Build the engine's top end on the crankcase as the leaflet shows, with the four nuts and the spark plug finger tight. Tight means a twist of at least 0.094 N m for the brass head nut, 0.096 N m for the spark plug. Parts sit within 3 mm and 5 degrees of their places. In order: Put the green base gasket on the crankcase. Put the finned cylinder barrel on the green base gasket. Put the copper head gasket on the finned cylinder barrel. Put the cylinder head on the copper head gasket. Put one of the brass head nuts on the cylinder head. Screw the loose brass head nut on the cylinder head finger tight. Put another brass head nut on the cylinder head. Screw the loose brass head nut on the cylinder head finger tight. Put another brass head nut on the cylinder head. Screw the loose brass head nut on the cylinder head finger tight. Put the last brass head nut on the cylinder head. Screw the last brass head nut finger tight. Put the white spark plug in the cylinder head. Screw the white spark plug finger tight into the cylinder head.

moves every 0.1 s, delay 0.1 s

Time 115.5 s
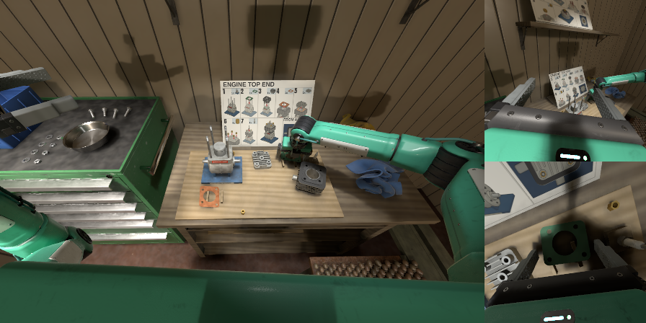C550 R555654382504597525599500484095e624579310 L420542328565507576575509435110e383629279 E502550

R501499499500500500460
R501499499500500500490
R500499499500500500490
R500499499500500500490
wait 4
R500496499
R499491498
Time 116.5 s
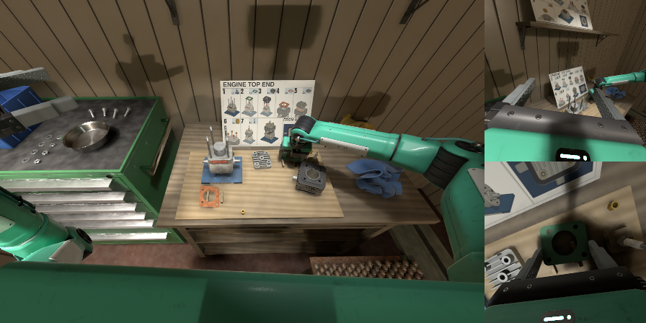C550 R555654382504597524599500484087e623578310 L420542328565507576575509435110e383629279 E502550

R495483496501500500500
R489475493502499500500
R480468489504498499500
R474462486505497499500
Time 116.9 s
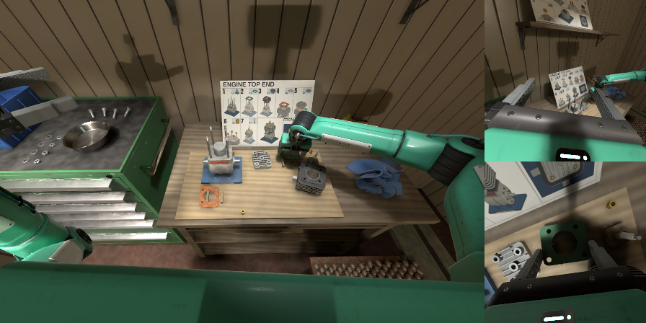C550 R552646380504596527599500485087e624576310 L420542328565507576575509435110e383629279 E502550

R468460484505496499500e492484509 L500499498
R466459483505496499500e489482511
R466460482506496498500e485481513
R466460482506496499500
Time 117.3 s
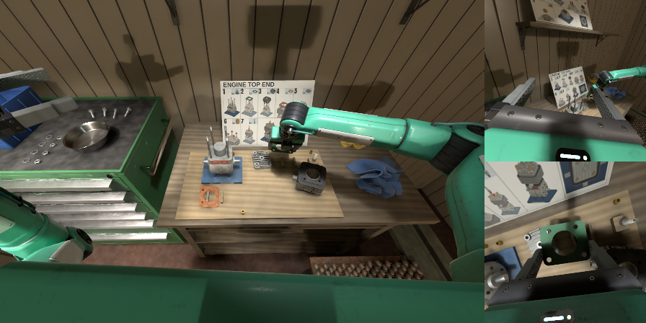C550 R538629374504594535599499490087e621570313 L420542327565507576575509435110e383629279 E502550

R465459482506496499500
R465459482506496499500
R465459482506496499500
R466460482505496499500
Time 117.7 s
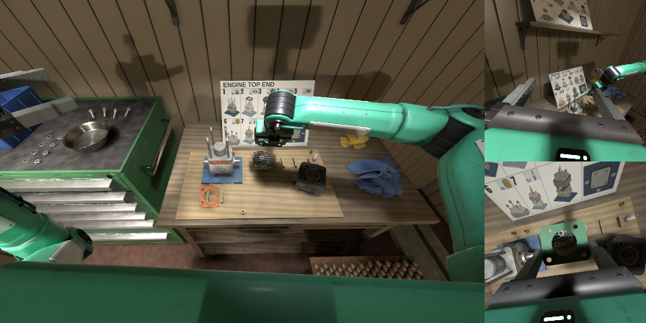C550 R524612366504590544600498495087e614562319 L420542327565507576575509435110e383629279 E502550

R470463483505496500500
R474468486505497500500
R482477490503498500500
R489485493502499500500
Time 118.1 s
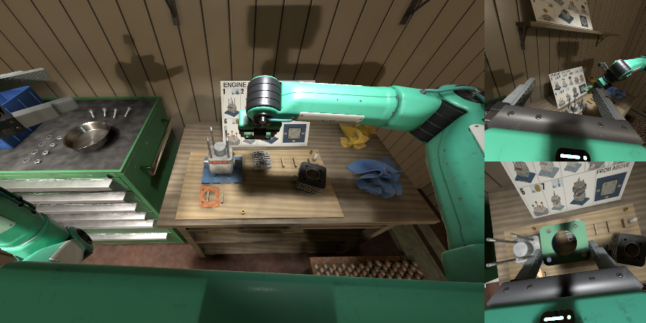C550 R511598360502587550600497500087e605555324 L420542328565507576575509435110e383629279 E502550

R496493496
hold
hold
hold
hold
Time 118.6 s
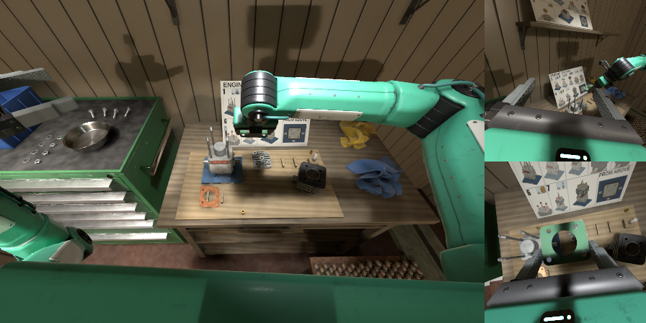C550 R509596359502586551600498501087e602553325 L420542327565507576575509435110e383629279 E502550

hold
R502500499
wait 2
R501499499
hold
R499499499
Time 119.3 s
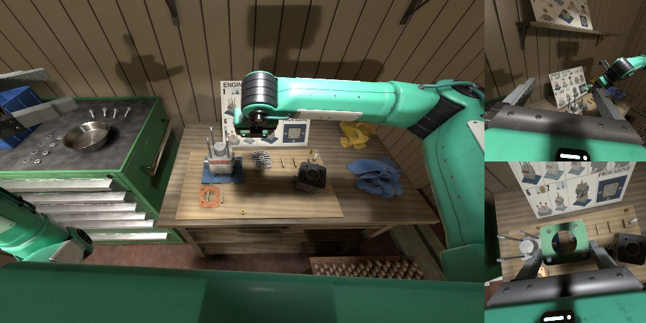C550 R510596359502586551600497501087e602553325 L420542327565507576575509435110e383629279 E502550

R494500500
R487500501500499500500e486497505
R478501502
R470501503
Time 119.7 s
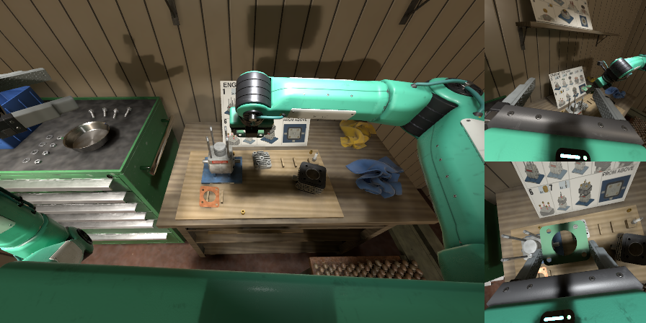C550 R505596359502586551600497501087e600553326 L420542328565507576575509435110e383629279 E502550

R464502504500499500500
R462502505
R462503505
R466503504501499501500
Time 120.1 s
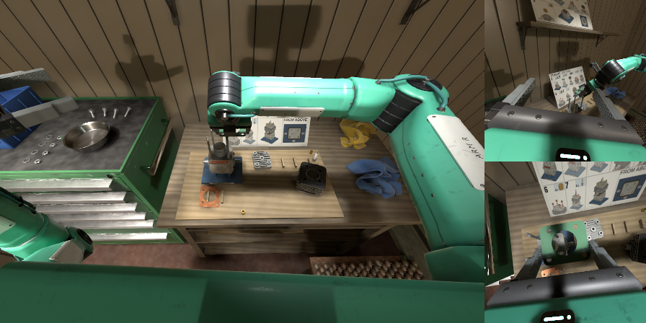C550 R490598362502586550600497502087e586553330 L420542327565507576575509435110e383629278 E502550

R473504502
R483505501
R491506500
R497507500
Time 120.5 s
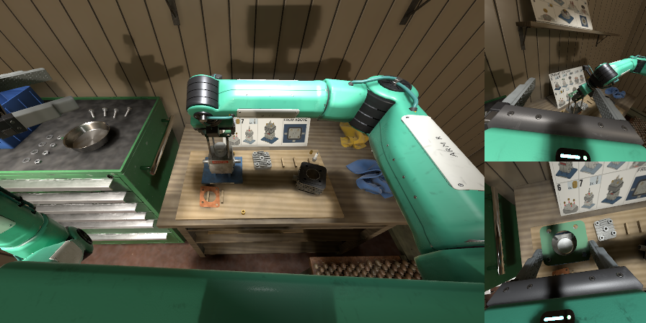C550 R480600363501586551600497503087e574554332 L420542327565507576575509435110e383629279 E502550

R500506499
R501505499
R501505499
hold
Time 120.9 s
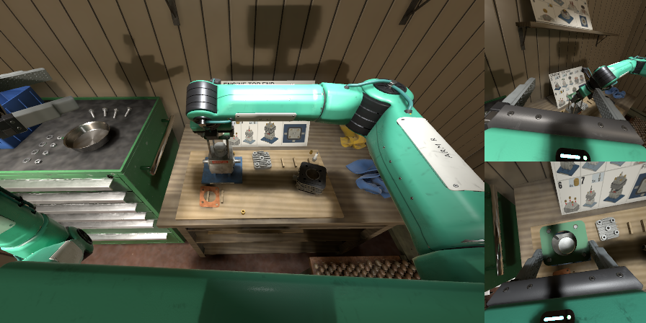C550 R479603363500586551600498503087e573556332 L420542327565507576575509435110e383629279 E502550

R501499500500500500500
hold
R501499500500500500500
hold
R501500499
R501503499
R501508500
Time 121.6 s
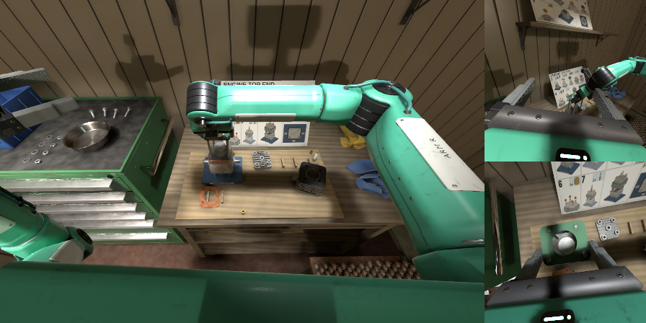C550 R479603363500586551600497503087e573556332 L420542328565507576575509435110e383629279 E502550

R501513500
R502518500
R501523500
R501524499
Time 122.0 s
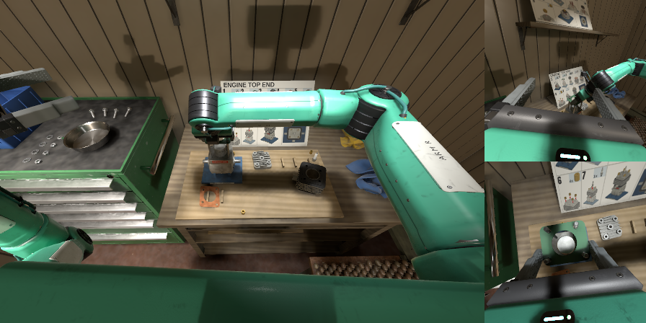C550 R479609363500586551600497503087e573559332 L420542328565507576575509435110e383629279 E502550

R501525499e498510500
R501524499501500500500e497509500
R501522499e498512499 Le502500499
R501518499
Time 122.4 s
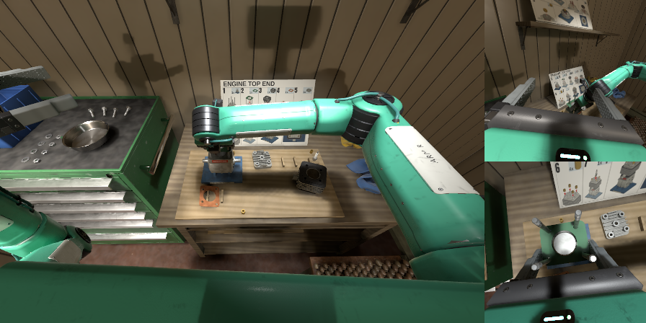C550 R479618363500586551600497504087e573563332 L420541328565507576575509435110e382628279 E502550

R501515500
R501511500
R501506500
hold
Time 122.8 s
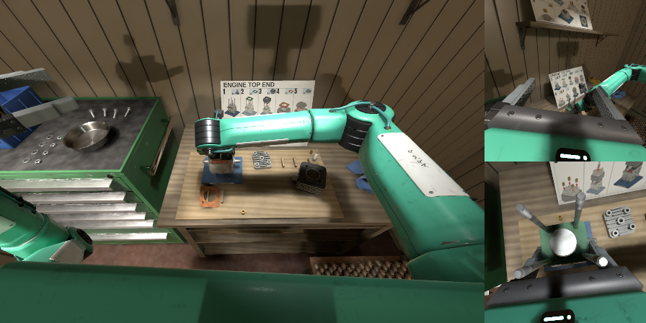C550 R479626363500586551600497503087e572568332 L420542328565507576575509435110e383629279 E502550

hold
hold
R501501499500500499519
hold
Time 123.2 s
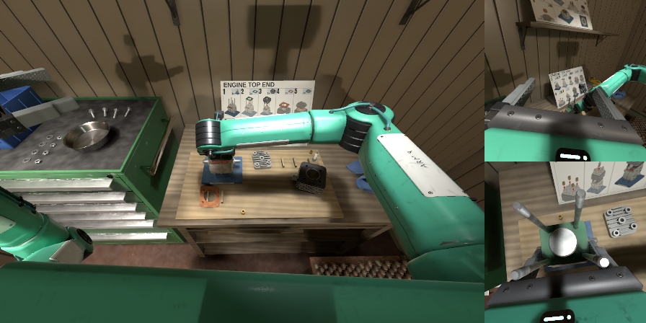C550 R479626363500586551600498503087e573568332 L420542328565507576575509435110e383629279 E502550

hold
R501498499
hold
hold
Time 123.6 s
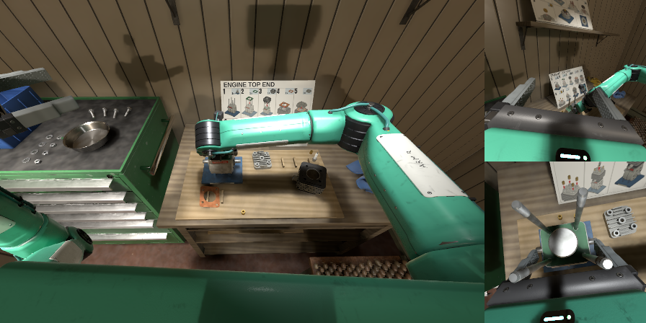C550 R479627363501586551600497503106e572568331 L420542327565507576575509435110e383629279 E502550

hold
hold
R501496497500500500504
R501492495
R501486492
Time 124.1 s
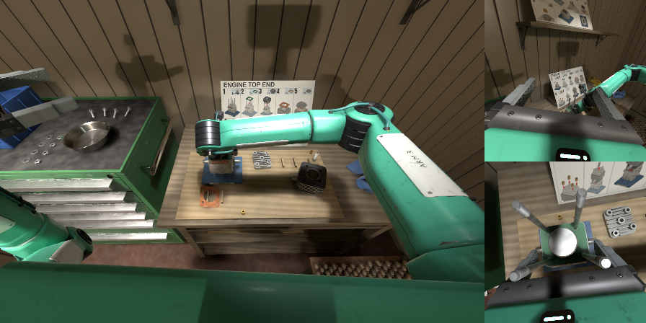C550 R479626363501586551600497503109e572568331 L420542327565507576575509435110e383629279 E502550

R501481489
R500477486
R501474484
R504475484500501500500
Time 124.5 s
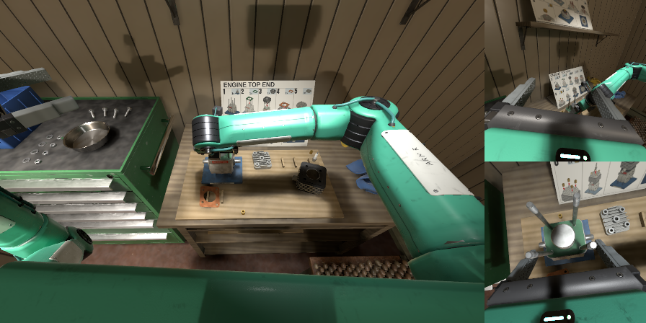C550 R479619359501586551600497503110e573564332 L420542327565507576575509435110e383629279 E502550

R510479485
R520487487499502501500
R532496489499504501500
R543506491498505500500
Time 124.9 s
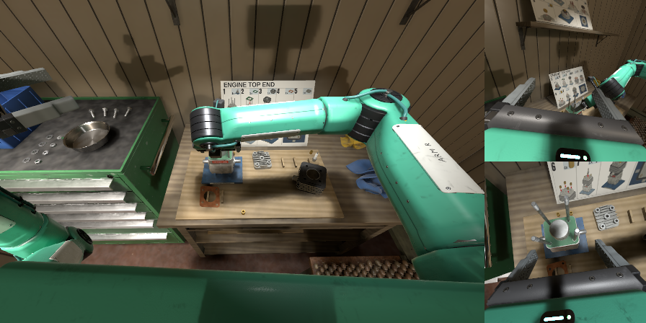C550 R483611353501586551600498502110e577560332 L420542327565507576575509435110e384629279 E502550

R550511493498505500500e542503491
R554513494498506500500 Le500501500
R555513495498507500500
R554513494498507501500
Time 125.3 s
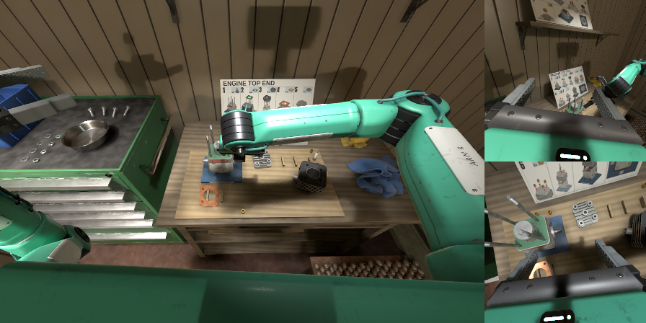C550 R503614350505587549600498494110e594560328 L420541327565507576575509435110e382628279 E502550

R554516493497506501500
R554514494498506500500
R554514494498506500500
R554514494498506500500
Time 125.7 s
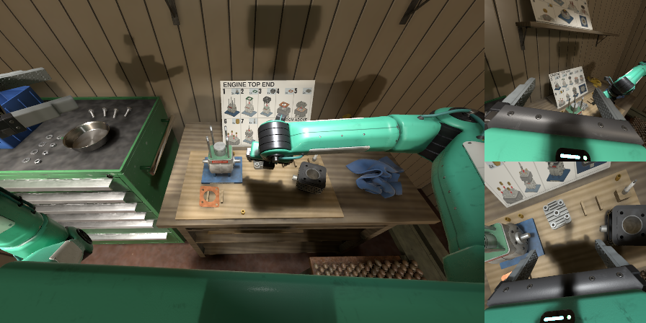C550 R525621349508589545599499485110e615565319 L420542328565507576575509435110e383629279 E502550

R554514494498506501500
R554513494498506501500e540502464
R552513494498506501500e538499463
R547512495498506500500e532500466
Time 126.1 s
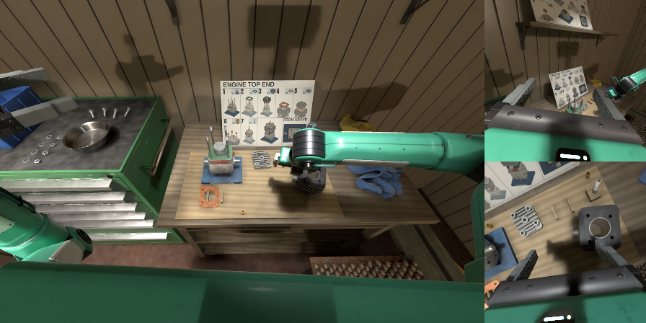C550 R548627347510590542597500476110e633567304 L420542328565507576575509435110e383629279 E502550

R541511495499505500500e525499470
R529507497499504500500e518500478
R518504498e511500486
R508501499
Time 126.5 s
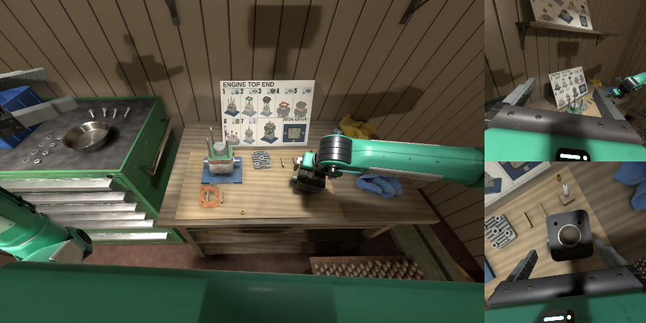C550 R565632345513591539595500470110e645567291 L420542328565507576575509435110e383629279 E502550

R503500499
hold
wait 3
R499499499
hold
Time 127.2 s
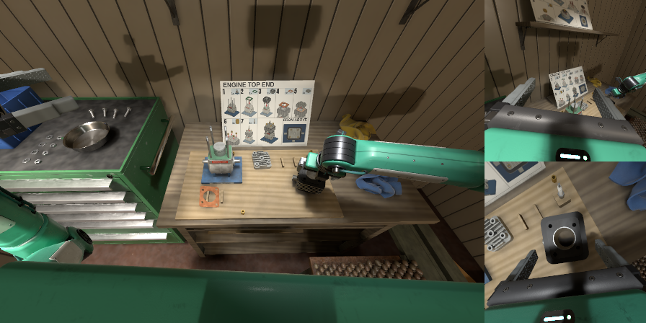C550 R567632345513591539595499469110e646567289 L420542328565507576575509435110e383629279 E502550

hold
hold
R501501500
R501503501
R501507502
